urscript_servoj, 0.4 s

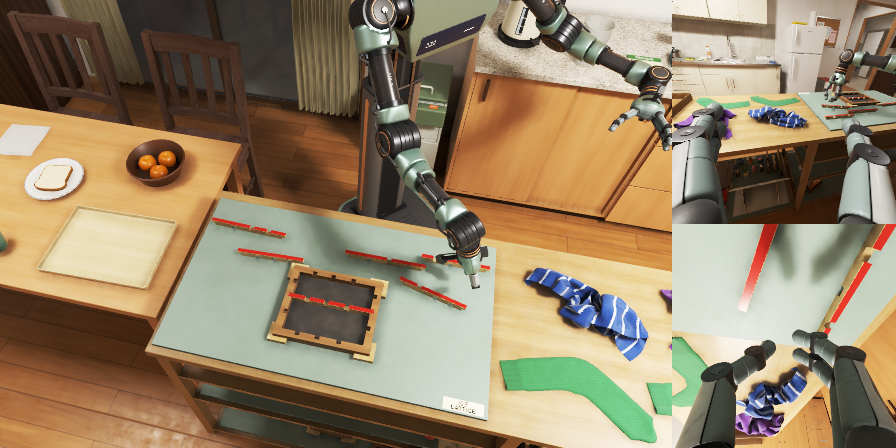R joints 38 9 55 24 -88 -156, 628 -262 102, 10 27 -96, -88 48 4, 18, tips 0 -18 146, 12 17 147, -12 17 147. L joints 16 40 66 122 -74 -1, 589 342 285, 52 -85 -11, -85 -52 0, 126, tips 0 75 145, 12 -74 147, -12 -74 147. Torso joints 826. Base. Camera 1051 -960 1290, -51 32 -80, 53 85 0
servoj([0.6563, 0.1616, 0.9556, 0.4102, -1.5380, -2.7280]) # right
rq_move(219) # right
set_thumb([0.000, -0.018, 0.146]) # right
set_index([0.012, 0.017, 0.147]) # right
set_middle([-0.012, 0.017, 0.147]) # right
servoj([0.2842, 0.6973, 1.1515, 2.1339, -1.2857, -0.0087]) # left
rq_move(0) # left
set_thumb([0.000, 0.075, 0.145]) # left
set_index([0.012, -0.074, 0.147]) # left
set_middle([-0.012, -0.074, 0.147]) # left
set_torso([0.826])
set_base([0.000, 0.000, 0.0000])

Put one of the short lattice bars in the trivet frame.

servoj([0.6564, 0.1595, 0.9557, 0.4100, -1.5378, -2.7276]) # right
set_thumb([0.000, -0.017, 0.145]) # right
servoj([0.2852, 0.6978, 1.1490, 2.1343, -1.2862, -0.0093]) # left
set_base([0.000, 0.001, 0.0004])
